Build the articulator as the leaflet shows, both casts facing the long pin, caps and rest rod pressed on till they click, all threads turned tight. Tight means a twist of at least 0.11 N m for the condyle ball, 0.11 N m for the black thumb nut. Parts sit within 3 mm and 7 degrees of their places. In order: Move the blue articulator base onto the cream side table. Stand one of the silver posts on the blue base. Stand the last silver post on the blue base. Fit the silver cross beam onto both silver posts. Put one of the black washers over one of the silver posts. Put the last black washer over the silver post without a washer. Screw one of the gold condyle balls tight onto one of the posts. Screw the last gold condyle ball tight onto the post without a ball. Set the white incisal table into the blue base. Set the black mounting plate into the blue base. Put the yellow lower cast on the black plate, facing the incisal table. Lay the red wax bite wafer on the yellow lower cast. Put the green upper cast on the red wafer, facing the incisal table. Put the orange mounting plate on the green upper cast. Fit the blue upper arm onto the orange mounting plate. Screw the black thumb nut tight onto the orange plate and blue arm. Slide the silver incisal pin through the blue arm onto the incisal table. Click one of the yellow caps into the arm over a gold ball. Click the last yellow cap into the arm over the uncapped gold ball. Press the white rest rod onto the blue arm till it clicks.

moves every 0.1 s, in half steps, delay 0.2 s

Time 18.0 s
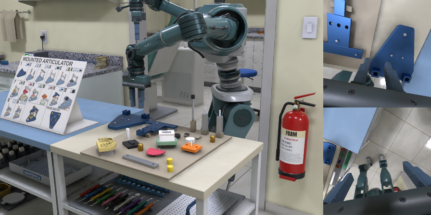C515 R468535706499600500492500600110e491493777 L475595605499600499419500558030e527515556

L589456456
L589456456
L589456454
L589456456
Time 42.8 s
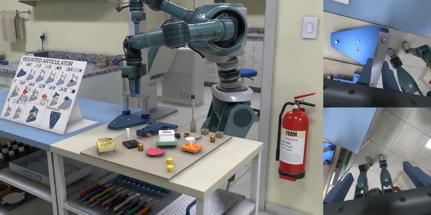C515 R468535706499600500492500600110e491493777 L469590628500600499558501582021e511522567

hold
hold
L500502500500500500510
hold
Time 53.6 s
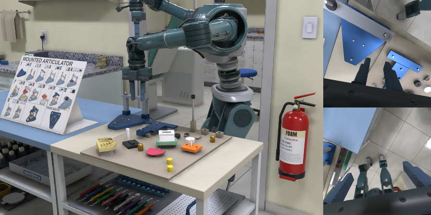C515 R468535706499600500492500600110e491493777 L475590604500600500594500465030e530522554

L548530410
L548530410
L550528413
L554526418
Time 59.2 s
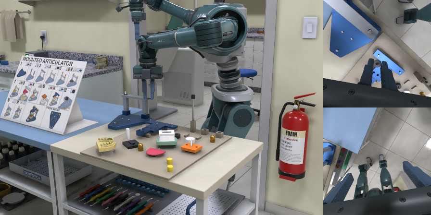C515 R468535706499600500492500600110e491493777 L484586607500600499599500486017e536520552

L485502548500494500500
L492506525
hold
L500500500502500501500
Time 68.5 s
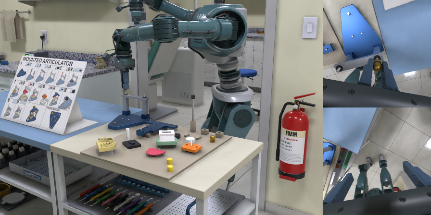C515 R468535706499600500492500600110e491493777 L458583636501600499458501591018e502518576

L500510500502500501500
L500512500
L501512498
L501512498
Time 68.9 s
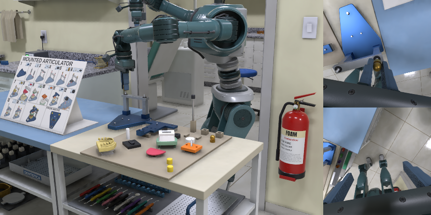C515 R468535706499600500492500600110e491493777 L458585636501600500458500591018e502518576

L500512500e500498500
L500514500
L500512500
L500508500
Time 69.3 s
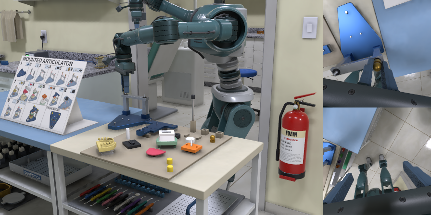C515 R468535706499600500492500600110e491493777 L459587635501600500458500591018e502519576

L500508500
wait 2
L500508500500544500500
L500508500500588500500
L500508500500606500500e500500500
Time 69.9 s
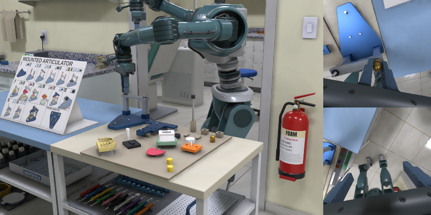C515 R468535706499600500492500600110e491493777 L459588636500600500458500591018e502519576

L500508500501608498500e500496500
L500508500501610498500e501504498
L500508500500610500500e500504500
L500508500502608501500e500502500
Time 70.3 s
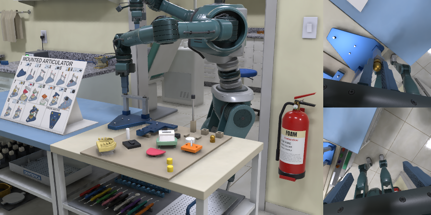C515 R468535706499600500492500600110e491493777 L458588635500600500526500597018e502519576

L502508499500608500500e500504500
L502508501500608500500e500502500
L502508501500610500500e500502500
L500508500501610498500e501506498
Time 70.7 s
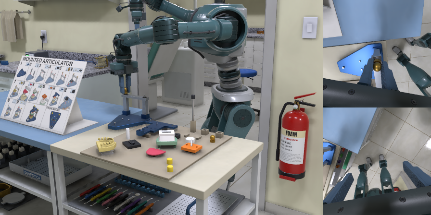C515 R468535706499600500492500600110e491493777 L458588635500600500587500549018e502519576

L500508500501608498500e500504500
L502508501500608500500e500500500
L502508501500608500500e500500500
L500508500500608500500
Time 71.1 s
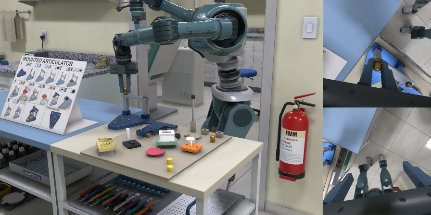C515 R468535706499600500492500600110e491493777 L458588635501600500596499473018e502519576

L500508500502610499500
L500508500502610501500
L502508501502608501500e500502500
L502508501500610500500e500498500
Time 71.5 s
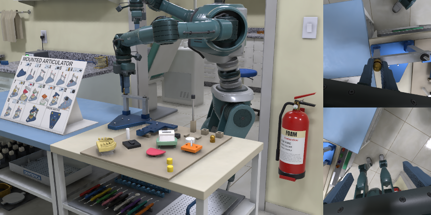C515 R468535706499600500492500600110e491493777 L458588636501600500548499412018e502520576

L502508501500610500500e500502500
L502508499500608500500e500506500
L502506499501600498500e500504500
L502504501501566498500
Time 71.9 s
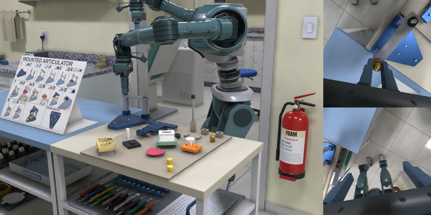C515 R468536706499600500492500600110e491493777 L458588636500600500471500404018e502520576

L502500501501526498510
L502500501500506500509
L500500500500500500500
hold
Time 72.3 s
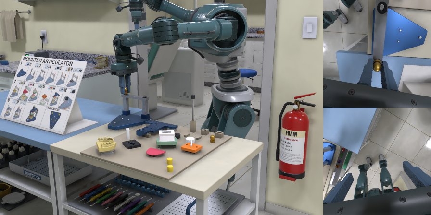C515 R468535706499600500492500600110e491493777 L459588636501600500430500429022e502520576

L500500500500492500500
L500500500500456500500
L500500500500418500500e500498500
L500500500500398500500
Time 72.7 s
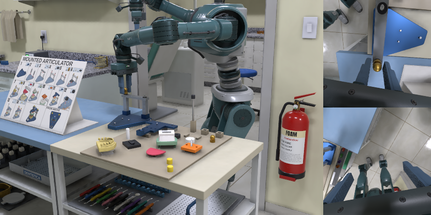C515 R468535706499600500492500600110e491493777 L459588636500600500431500427027e502520576

L500500500500394500500
L501500498499394498500e499496502
L500500500499394498500
L500500500498394499500
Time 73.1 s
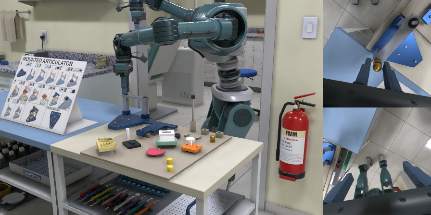C515 R468535706499600500492500600110e491493777 L459588636500600500492500400027e502520576

L500498500500394500500
L500500500500394500500e500496500
L500500500498394499500
L500500500498394499500
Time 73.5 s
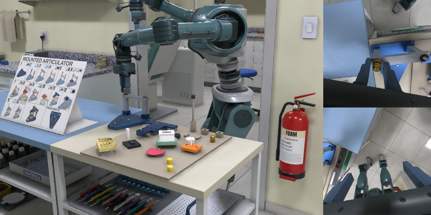C515 R468535706499600500492500600110e491493777 L459588635501600500565499424027e502520576

L500502500498394499500
L500500500498394499500e500496500
L500500500500394500500
L500500500500394500500
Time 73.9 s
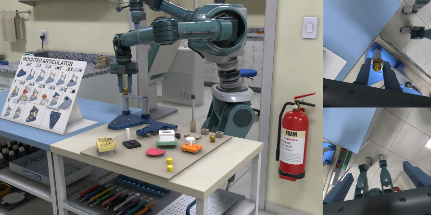C515 R468535706499600500492500600110e491493777 L459588635501600500600499492027e502520576

L500502500500394500500e500500500
L500500500499394498500
L500500500499394498500
Re502500501 L500500500500394500500e500496500
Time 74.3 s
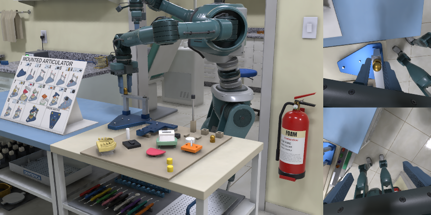C515 R468535706499600500492500600110e491493777 L459588635500600500576500565027e502520576

L500500500500392500500
L500500500500394500500
L500500500498394499500
L500500500498394499500e500498500
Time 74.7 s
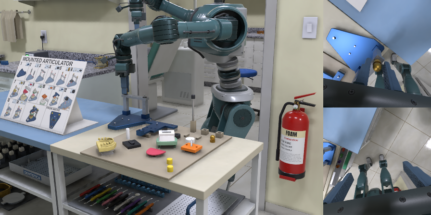C515 R468536706499600500492500600110e491493777 L459588635501600500508500600027e502519576

L500500500500394500500
L500500500500394500500e500496500
L500500500498394499500
L500500500498394499500
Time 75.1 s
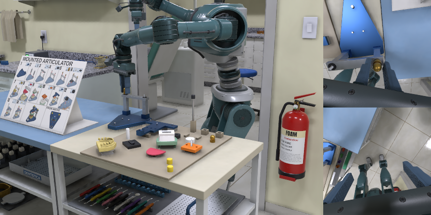C515 R468535706499600500492500600110e491493777 L459588635501600500435500576027e502519576

L500500500500400500500e499496502
L500500500500436500500
hold
hold
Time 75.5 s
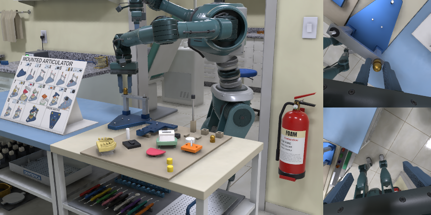C515 R468536706499600500492500600110e491493777 L459588635501600500400501510027e502519576

L500500500500500500473
hold
hold
hold
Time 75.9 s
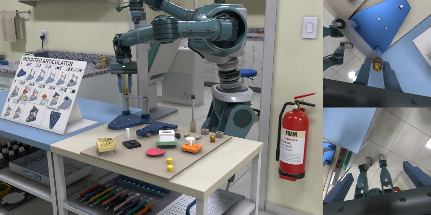C515 R468535706499600500492500600110e491493777 L458588635501600500400501499027e502518576

L500502500
L500504500
L500508500
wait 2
L500510500500544500500
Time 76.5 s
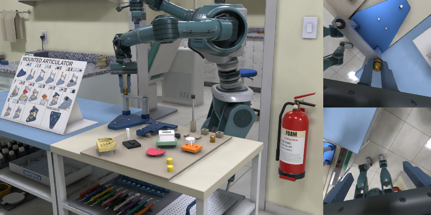C515 R468535706499600500492500600110e491493777 L458588635500600500400500499018e502518576

L500510500502588501500
L502508501502606499500
L501506498500608500500e500500500
L500506500500606500500
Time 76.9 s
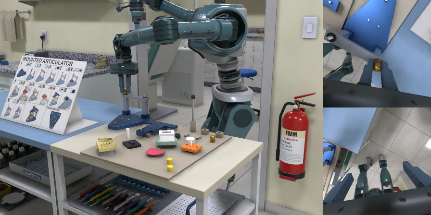C515 R468535706499600500492500600110e491493777 L458588636500600500408500539017e502519576

L500506500500606500500
L500506500500608500500e500502500
L500506500502608501500
L500506500502608501500
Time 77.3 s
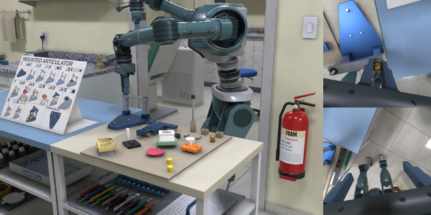C515 R468535706499600500492500600110e491493777 L459588636501600500462501592017e502520576

L500506500502608501500e500502500
L500506500502608501500
L500506500502608501500
L500506500502608501500e499498502
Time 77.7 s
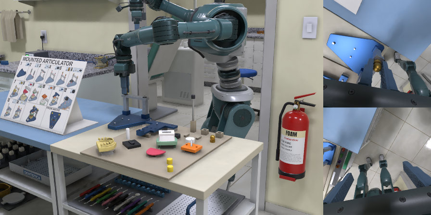C515 R468535706499600500492500600110e491492777 L459588635501600500539500592017e502520576

L500506500502608501500
L500506500500608500500
L500506500500606500500
L500506500502606501500e500502500
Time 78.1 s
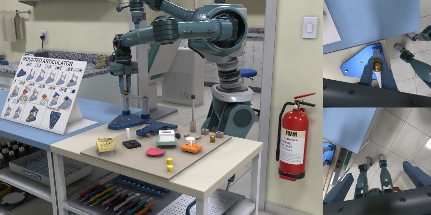C515 R468535706499600500492500600110e491493777 L458588635501600500593500538017e502519576

L500506500502608501500
L502506501502608501500
L502506501500608500500e500502500
L502506501500608500500
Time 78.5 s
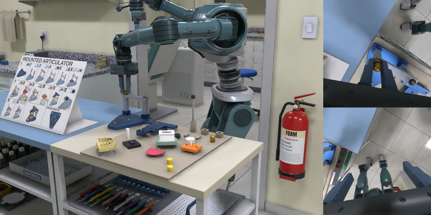C515 R468535706499600500492500600110e491493777 L458588635500600500592499461017e502519576

L500506500501608498500
Re501500498 L500506500502608499500e500500500
L502506501502608501500
L502506501502608501500
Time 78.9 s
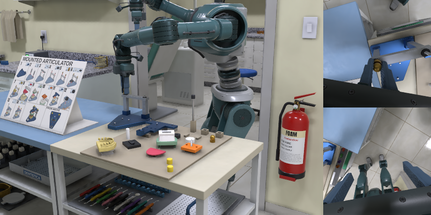C515 R468535706499600500492500600110e491493777 L458589635501600499538499407017e502520576

L502506501502608501500e500504500
L500506500502606499500
L500506500501600498500
L502502501500566500500
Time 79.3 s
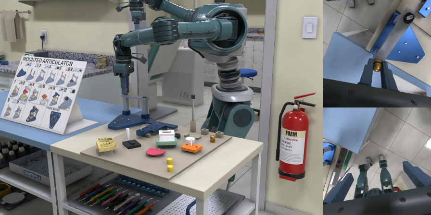C515 R468535706499600500492500600110e491492777 L458589635500600499462500408017e502520576

L502498501502526501510
hold
hold
hold
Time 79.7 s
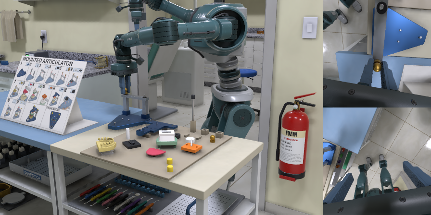C515 R468536706499600500492500600110e491492777 L458589635500600500430500429017e502520576

hold
hold
L501500498500492500500e499490502
L501500498498456499500
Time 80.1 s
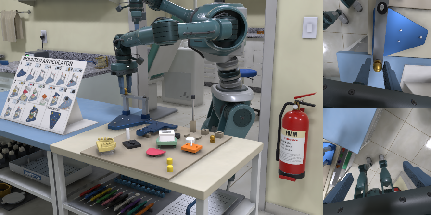C515 R468535706499600500492500600110e491492777 L459588636500600500429500429027e502520576

L500500500498418499500
L499500502500398500500
L500500500500394500500
L500500500500392500500e500496500
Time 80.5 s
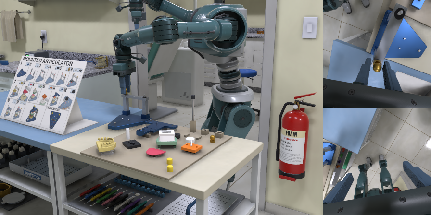C515 R468535706499600500492500600110e491493777 L459588636501600499463500407027e502519576

L500500500498392499500
L500500500498394499500
L500500500500394500500e500502500
L500500500500394500500
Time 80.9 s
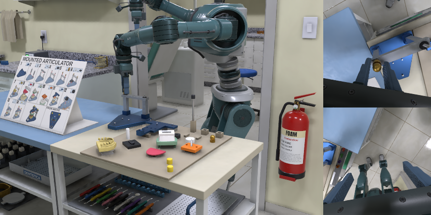C515 R468535706499600500492500600110e491492777 L459588636501600499540499408027e502519576

L500500500501394498500e500498500
L500502500499394498500
L500502500498394499500
Re502500501 L500500500498394499500e500496500
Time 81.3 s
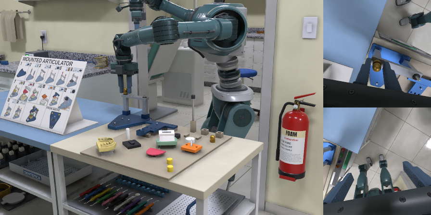C515 R468535706499600500492500600110e491492777 L459588635501600500593499464027e502519576

L501500498500394500500
L500500500500394500500
L500500500500394500500e500500500
Re498506499 L500500500498394499500
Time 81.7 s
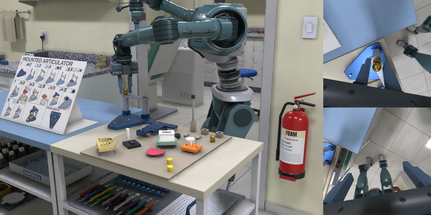C515 R468535706499600500492500600110e491492777 L459588635501600500592499540027e502519576

L500500500498394499500e500496500
L500500500500394500500
L499498502500394500500
L500500500501394498500e499494502
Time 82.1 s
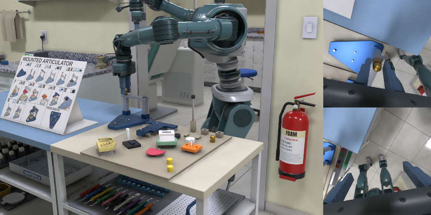C515 R468535706499600500492500600110e491493777 L459588635501600500537500593027e502519576

L500500500500394500500
L500500500498392499500
L500498500498394499500
L500500500500394500500
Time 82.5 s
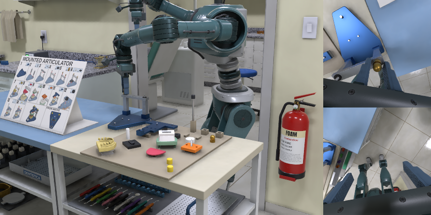C515 R468536706499600500492500600110e491493777 L459588635500600500460500592027e502518576

L500502500500394500500e500496500
L500502500500394500500
L500500500500402500500
L500500500500438500500
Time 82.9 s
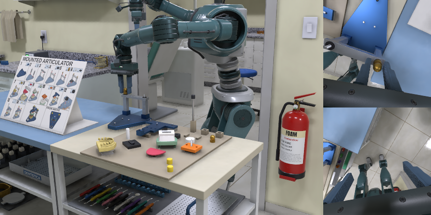C515 R468535706499600500492500600110e491493777 L459588635501600500407501537027e502519576

hold
hold
hold
L500500500500500500473
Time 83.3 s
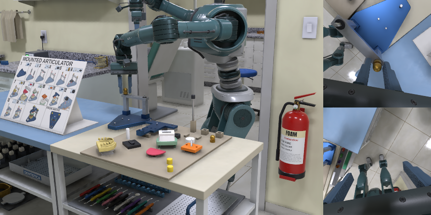C515 R468535706499600500492500600110e491493777 L458588635500600500400500500027e502519576

hold
hold
hold
hold
hold
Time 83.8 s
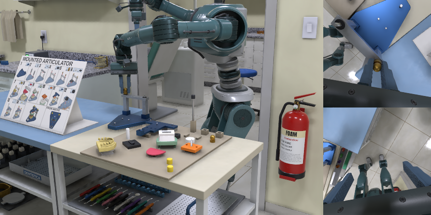C515 R468535706499600500492500600110e491493777 L458588635500600500400500500017e502519576

L500502500
L500506500
L500508500500524500500
L500508500500566500500e500498500
L500508500500596500500e500498500
L500508500500606500500e500500500
L500508500500606500500
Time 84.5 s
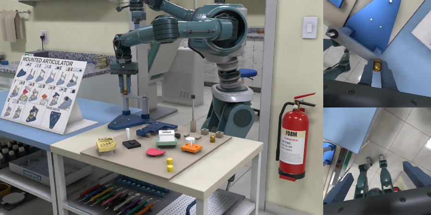C515 R468535706499600500492500600110e491493777 L458588635500600500405500530017e502518576

L500508500501606498500
L500508500502608499500
L502508501502608501500e500500500
L502508501502608501500
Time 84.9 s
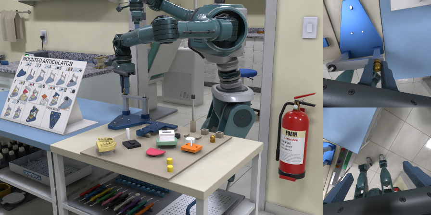C515 R468535706499600500492500600110e491493777 L458588635501600500453501588017e502519576

L500508500500608500500
L500508500500608500500
L500508500502608501500e500504500
L500508500502608499500e500500500
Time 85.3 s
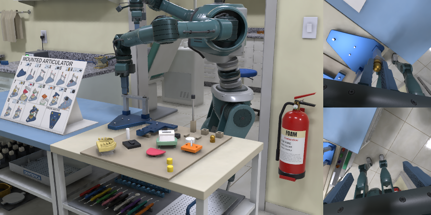C515 R468535706499600500492500600110e491493777 L458588635501600499530500595017e502519576

L502508501502606501500
L502508501502608501500
L500508500500608500500e500502500
L500508500501608498500e500496500
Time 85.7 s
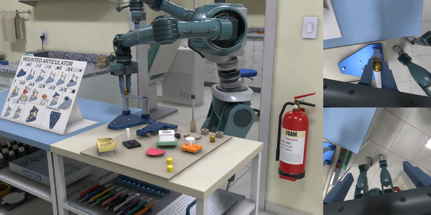C515 R468535706499600500492500600110e491493777 L458588635500600500589500546017e502519576

L500508500500608500500
L502508501502608501500
L500508500502606501500
L500508500502608501500e500502500
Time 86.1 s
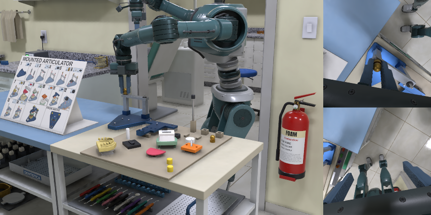C515 R468535706499600500492500600110e491493777 L458588635500600499595499470017e502519576

L500508500500608500500e500498500
L502508501500608500500e500500500
L500508500500608500500e500502500
L500508500502608499500e500502500
